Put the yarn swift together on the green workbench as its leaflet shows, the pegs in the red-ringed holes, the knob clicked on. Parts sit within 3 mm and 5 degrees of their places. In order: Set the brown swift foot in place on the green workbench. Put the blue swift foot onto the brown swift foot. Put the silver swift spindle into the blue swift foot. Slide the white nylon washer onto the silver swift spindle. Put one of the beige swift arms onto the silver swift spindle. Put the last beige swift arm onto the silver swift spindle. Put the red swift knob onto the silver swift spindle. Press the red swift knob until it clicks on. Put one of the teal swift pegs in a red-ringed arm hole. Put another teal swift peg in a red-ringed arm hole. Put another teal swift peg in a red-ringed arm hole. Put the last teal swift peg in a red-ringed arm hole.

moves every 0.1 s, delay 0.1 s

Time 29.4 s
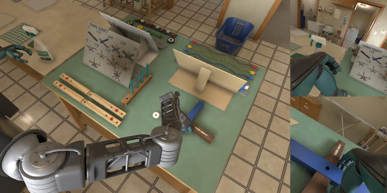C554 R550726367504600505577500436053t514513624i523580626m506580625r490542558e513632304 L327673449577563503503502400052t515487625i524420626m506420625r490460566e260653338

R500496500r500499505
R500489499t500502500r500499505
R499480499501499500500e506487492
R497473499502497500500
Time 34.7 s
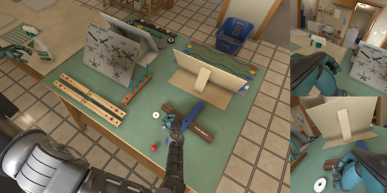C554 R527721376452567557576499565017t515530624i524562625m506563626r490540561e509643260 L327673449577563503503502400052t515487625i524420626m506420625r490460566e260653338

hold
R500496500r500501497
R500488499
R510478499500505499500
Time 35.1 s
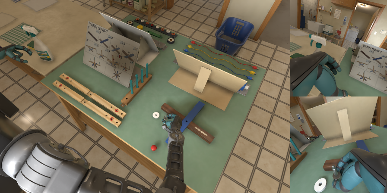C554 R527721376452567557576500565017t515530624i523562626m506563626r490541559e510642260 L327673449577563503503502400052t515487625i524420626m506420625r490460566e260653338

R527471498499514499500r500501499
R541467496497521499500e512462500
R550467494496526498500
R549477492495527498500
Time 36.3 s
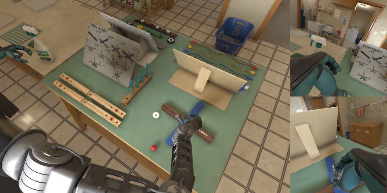C554 R557712373488573567598499518017t515530624i523562626m506563626r490542556e514631262 L327673449577563503503502400052t515487625i524420626m506420625r490460566e260653338

hold
hold
R500498501
hold
hold
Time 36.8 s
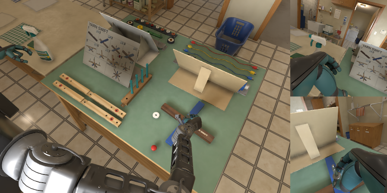C554 R556712373488573567598499518017t515530624i523562626m506563626r490542556e514631262 L327673449577563503503502400052t515487625i524420626m506420625r490460566e260653338

hold
R500501500501500500500
R500502500502500500500
R500505500503500500500
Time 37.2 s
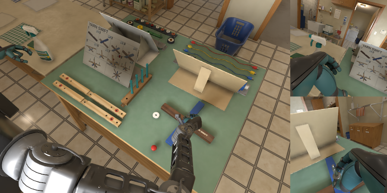C554 R557712373488573568598499518017t515530624i523562626m506563626r490542556e514631262 L327673449577563503503502400052t515487625i524420626m506420625r490460566e260653338

R500506500504500500500
R500506499504500501500
R500504499
R500501500501500500500
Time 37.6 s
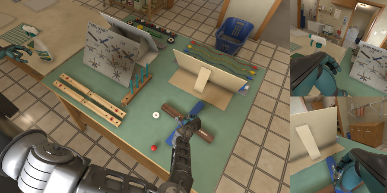C554 R556714373487569571598499518017t515530624i523562626m506563626r490542556e513634262 L327673449577563503503502400052t515487625i524420626m506420625r490460566e260653338

R500500500
hold
Rt500518495m500489496r500501499
hold
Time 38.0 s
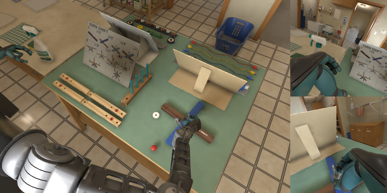C554 R556714373487568572598499518017t515530624i523562626m506563626r490542556e513635262 L327673449577563503503502400052t515487625i524420626m506420625r490460566e260653338

hold
R501500500e498504498
R501502500
R500505500
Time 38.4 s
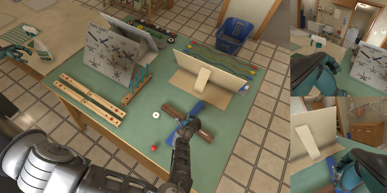C554 R557714373488568572598499518017t514529625i523561625m506562626r490543555e513635261 L327673449577563503503502400052t515487625i524420626m506420625r490460566e260653338

R500508501
R501511500e495513501
R500511500
R500508500
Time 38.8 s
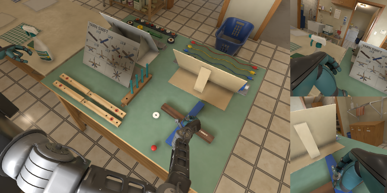C554 R557717373487568572598499518017t514529625i523561625m506562626r490543555e512639262 L327673449577563503503502400052t515487625i524420626m506420625r490460566e260653338

Rt503519494i499492497
R500501500
hold
hold
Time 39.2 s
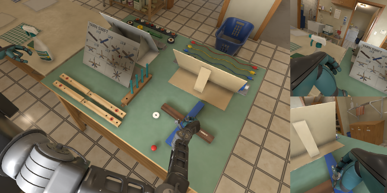C554 R557720373487568572598499518017t515529625i523561625m506562626r490543555e511641262 L327673449577563503503502400052t515487625i524420626m506420625r490460566e260653338

Rt501510498i499496499m500495498
Rt499500500i500499500m500499500
Rt500498500i500502500m500502500
Rt500496500i500504500m500505500
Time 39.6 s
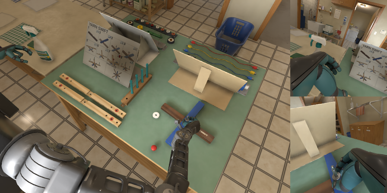C554 R557720373488568572598499518019t515528625i524562625m507562626r490543555e511641262 L327673449577563503503502400052t515487625i524420626m506420625r490460566e260653338

Rt500491499i500511500m500512500r500499503
Ri500511500m500513500r500499505
Rt500495500i500507500m499512500r500499505
Rt500499500m499508500r500499505
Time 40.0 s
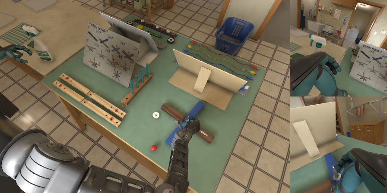C554 R557720373488568572598499518038t515520624i524572625m507573625r490542559e511641262 L327673449577563503503502400052t515487625i524420626m506420625r490460566e260653338

Rt500501500r500499505
Rm500502500r500499505
R501498497r500499503
R501495493m500499500r500499502
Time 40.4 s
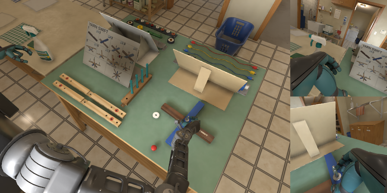C554 R557720373488568572598499518040t515520624i524573625m506578625r490541565e511641262 L327673449577563503503502400052t515487625i524420626m506420625r490460566e260653338

R502488487m500497500e499492485
R504480480m500496500e499486478
R504476480
R503473489m500498500
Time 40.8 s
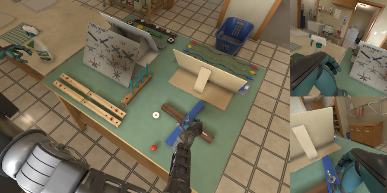C554 R558715368488568572598499518039t515520624i524573625m506576625r490540566e511637256 L327673449577563503503502400052t515487625i524420626m506420625r490460566e260653338

R501479496
hold
R499499500
hold
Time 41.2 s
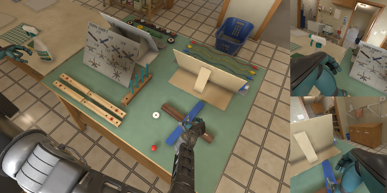C554 R558707364488568572598499518038t515520624i524573625m506574625r490540566e512629253 L327673449577563503503502400052t515487625i524420626m506420625r490460566e260653338

hold
Rt500499500i500502500m500499500
Rt500493502i498510502m500491496
Rt500481501i496522501m499475479
Rt500473499i495527499m499473462
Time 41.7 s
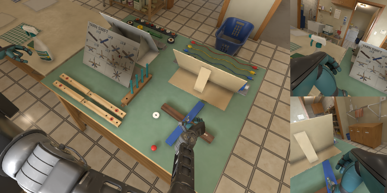C554 R558707364487568572598499518043t515516625i523579627m506568623r490540566e512630253 L327673449577563503503502400052t515487625i524420626m506420625r490460566e260653338

Rt500475497i494522496m500481458
Ri495512497m501494471
Rm501499488
Rm501499495
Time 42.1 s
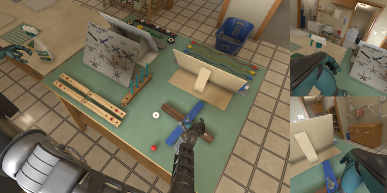C554 R558707364487568572598499518071t515489623i516605624m506544578r490540566e512630253 L327673449577563503503502400052t515487625i524420626m506420625r490460566e260653338

Rt501499500
R497499502499501500500t501515501i500489502m500500498
R491499505496502500500t501516500
R482498511490503499500t500514499i500487500
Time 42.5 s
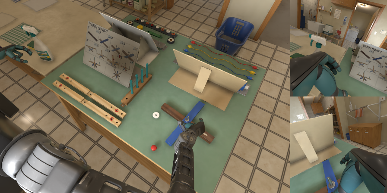C554 R558707365488569572598499518068t515490624i515603625m506543575r490540566e512629253 L327673449577563503503502400052t515487625i524420626m506420625r490460566e260653338

R470498517484505499500t500509494i500489493
R460499522480507499500t500511487i499489488
R456500524477507499500t501511487i500490488
R455500525476507499500t500504499i500496499m500500499r500500499
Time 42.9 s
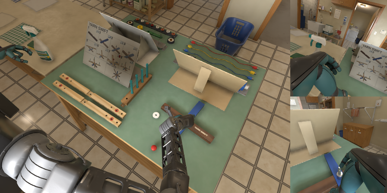C554 R544707372494585553600501509037t516512616i515583617m506544574r490540566e513631258 L327673449577563503503502400052t515487625i524420626m506420625r490460566e260653338

R456499525476507499500t500500498i501498495m500499500r500501500
R455500525476507499500t498500496i500499495m500499500r500501500e493530558
R456500526476508499500t500501494i500500494m500500501r500500501e489526565
R462506523480507499500i500499496
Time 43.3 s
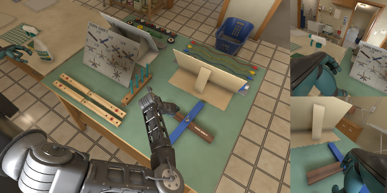C554 R524707380499598520600501499031t515515610i516579610m506543574r490541566e512644277 L327673449577563503503502400052t515487625i524420626m506420625r490460566e260653338

R471520517485505499500t501500498
R483528509491503499500
R493529504496501500500
R500521500
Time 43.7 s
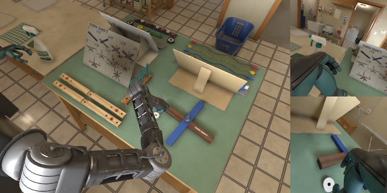C554 R514715386501600501600500492030t516515608i516578608m506544575r490540567e505653297 L327673449577563503503502400052t515487625i524420626m506420625r490460566e260653338

R501510499
hold
hold
hold
R499504500
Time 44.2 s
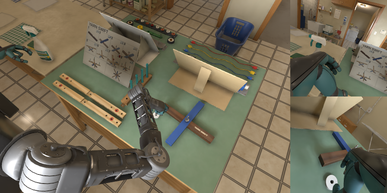C554 R514719386500600501600500492030t516515607i516578608m506544575r490540567e503655298 L327673449577563503503502400052t515487625i524420626m506420625r490460566e260653338

R499510499499500500500
R498516499
R498519499
R499520499
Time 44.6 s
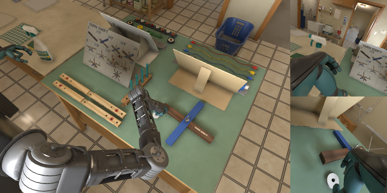C554 R513723385500600500600500492030t516515607i516578608m506544575r490540567e502656299 L327673449577563503503502400052t515487625i524420626m506420625r490460566e260653338

R500518499e497503503
R500513500500500500500
R500508500
hold
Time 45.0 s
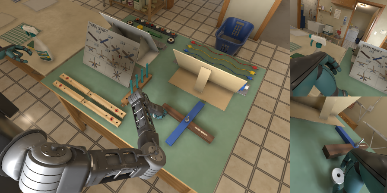C554 R513730385500600500600500492030t516515607i516578608m506544575r490540567e501658300 L327673449577563503503502400052t515487625i524420626m506420625r490460566e260653338

hold
Rt501504499i501495500
hold
Rt501504499i501495500
Rt501505500i501495500
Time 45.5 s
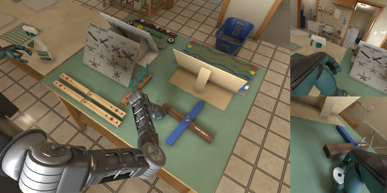C554 R513732385500600500600500492026t516518606i517575607m506544575r490540567e500659300 L327673449577563503503502400052t515487625i524420626m506420625r490460566e260653338

R499501500i500495500
Ri500495500
Rt500499500i500499500m500500499r500500499
Rt500502499i501497499m500500497r500500497
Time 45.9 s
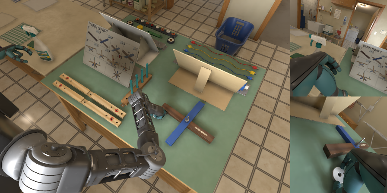C554 R513732385500600500600500492021t517521607i517571608m506544575r490540567e500659300 L327673449577563503503502400052t515487625i524420626m506420625r490460566e260653338

Rt500505498i501495498
Rm500500497r500500497
Rt500506499i500493499m500500497r500500497
Ri501493499m500500497r500500497
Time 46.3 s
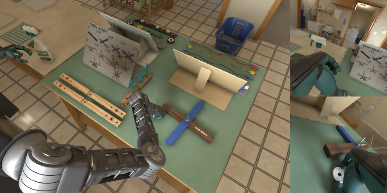C554 R513732385500600500600500492020t517522606i517571607m506544571r490540563e500659300 L327673449577563503503502400052t515487625i524420626m506420625r490460566e260653338

Rm500500497r500500497
Rm500500497r500500497
hold
Rm500500497r500501497
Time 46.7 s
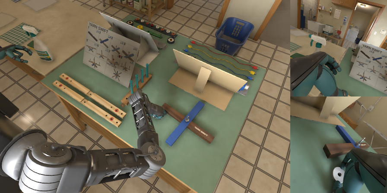C554 R513732385500600500600500492020t516522607i517570607m506544568r490540559e500659300 L327673449577563503503502400052t515487625i524420626m506420625r490460566e260653338

hold
Rm500500497
R500499500m500501498r500501499
R500496500
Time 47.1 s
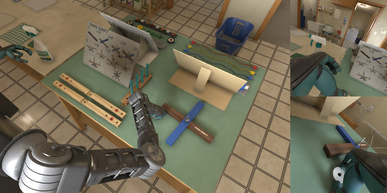C554 R513732385500600500600500492020t516522607i517570607m506544565r490541557e500659300 L327673449577563503503502400052t515487625i524420626m506420625r490460566e260653338

R500491500
R502485500t501506498m500501499r500501499
R510476498
R520467494
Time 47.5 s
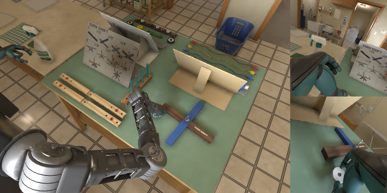C554 R514727385500600500600500492021t516522607i517570608m506545563r490543556e501658299 L327673449577563503503502400052t515487625i524420626m506420625r490460566e260653338

R529461491
R534459490e517477486
R537462489
R539468488
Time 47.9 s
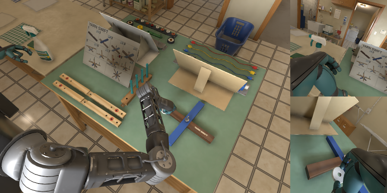C554 R526710381500600500600500492021t517522607i517570608m506545563r490543556e508650293 L327673449577563503503502400052t515487625i524420626m506420625r490460566e260653338

R542483487
R545497486
R544508487
R539513488
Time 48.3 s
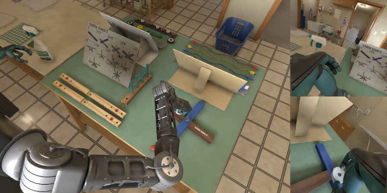C554 R545704376500600500600500492021t517522607i517570608m506545563r490543556e512644287 L327673449577563503503502400052t515487625i524420626m506420625r490460566e260653338

R528512491
R517508494
R508504497e502497501
hold
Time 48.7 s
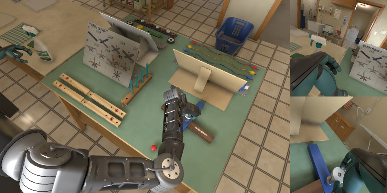C554 R556709372500600500600500492021t517522607i517570608m506545563r490543556e512643286 L327673449577563503503502400052t515487625i524420626m506420625r490460566e260653338

hold
hold
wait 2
R500501501499500500500
R500502501
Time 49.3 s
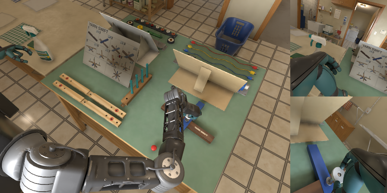C554 R556709372500600500600500492021t517522607i517570608m506545563r490543556e512642286 L327673449577563503503502400052t515487625i524420626m506420625r490460566e260653338

R499505502499500500500
R499510501499500501500
R500514501499500501500
R500515500
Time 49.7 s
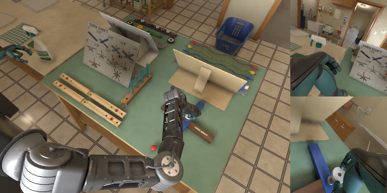C554 R556711373499600498600501492021t517522607i517570608m506545563r490543556e512644288 L327673449577563503503502400052t515487625i524420626m506420625r490460566e260653338

R500516500
R500516500
R500513500
R500509500
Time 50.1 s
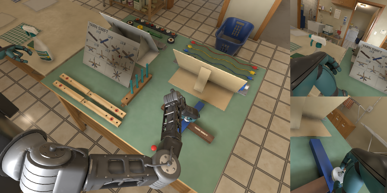C554 R556717373499600498600501492021t517522607i517570608m506545563r490543556e510646289 L327673449577563503503502400052t515487625i524420626m506420625r490460566e260653338

hold
R500501500
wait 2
Rt500503499i500497499
Rt501500500i500499500
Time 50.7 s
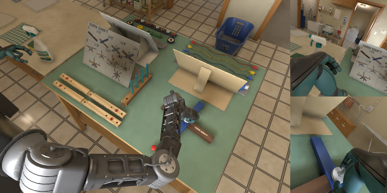C554 R556721373499600498600501492021t517522607i517570608m506545563r490543556e510647290 L327673449577563503503502400052t515487625i524420626m506420625r490460566e260653338

Rt500498500i500502500
Rt498495500i500504500
Rt497493501i499508499m500499503r500499502
Rt499494501m500499506r500499505
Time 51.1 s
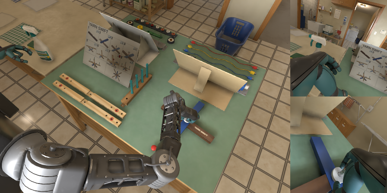C554 R556721373499600498600501492024t517520607i517573608m506545563r490543556e510647290 L327673449577563503503502400052t515487625i524420626m506420625r490460566e260653338

Rt500498500i499504500r500499506
Rt501500499m500500506r500499505
R500497500m500500505r500499505
R500491500m500500503r500499504
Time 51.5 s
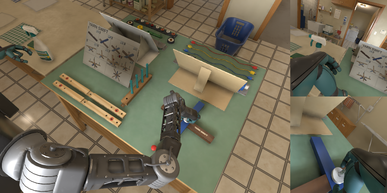C554 R556720373499600498600501492032t515515607i516579608m506544569r490542561e510647290 L327673449577563503503502400052t515487625i524420626m506420625r490460566e260653338

R500482500m500499504r500499503
R501472501m500499502
R501467501
R500469501
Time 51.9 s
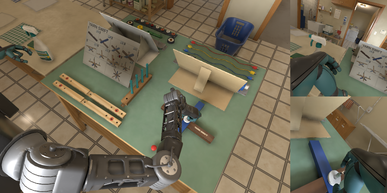C554 R556713373499600498600501492031t516515607i516579608m506543574r490540566e511645288 L327673449577563503503502400052t515487625i524420626m506420625r490460566e260653338

R499478500
hold
R500498500
hold
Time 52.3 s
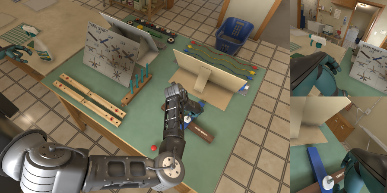C554 R556703373499600498600501492031t516515607i516579608m506543574r490540566e513642287 L327673449577563503503502400052t515487625i524420626m506420625r490460566e260653338

hold
hold
hold
R500501499
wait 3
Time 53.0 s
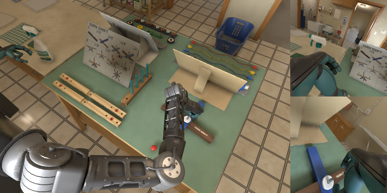C554 R556704373499600498600501492031t516515607i516579608m506543574r490540566e513642287 L327673449577563503503502400052t515487625i524420626m506420625r490460566e260653338

Rt500500501i500501502m500500501
Rt501496508i500506510m499501512
Rt503487515i502516516m499510532
Rt499478515i506524513m499539547
Rt500478508i507518506m501560538
Rt499486502i506507502m501546519
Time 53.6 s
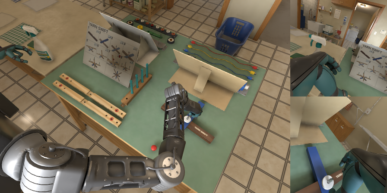C554 R556704373499600498600501492056t518503622i518596624m505553606r490540566e513642287 L327673449577563503503502400052t515487625i524420626m506420625r490460566e260653338

Rt499494499i503502500m501527502
Rt499497499i501501500m501511499
hold
R497500502t499514501i500487501m500487500
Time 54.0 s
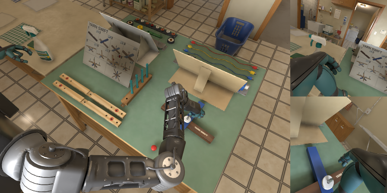C554 R556704373499600498600501492096t516489623i523604625m506600625r490540566e513642287 L327673449577563503503502400052t515487625i524420626m506420625r490460566e260653338

R489498504500498500500t499518501i500485501m500487500e501497500
R476496508500495500500i500487500m500488500e501497499
R460493513500491500500t500513500i500490499m500488500e500500499
R447492518500489500500i500488500m500488500e499503502
